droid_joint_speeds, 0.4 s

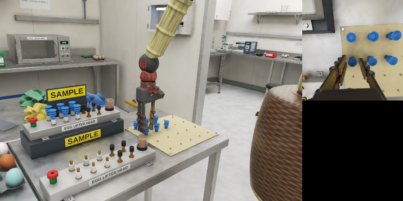R joints -22 40 36 76 0 28 18, 587 228 897, -1 0 -100, 7 -100 0, 39. Torso joints 411. Base. Camera -159 793 1319, 75 -59 -31, -60 -80 5

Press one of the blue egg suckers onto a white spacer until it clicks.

[0.01, -0.01, 0.01, 0.01, 0.02, -0.02, -0.03, 1.00, 0.000, 0.000, 0.000, 0.000]
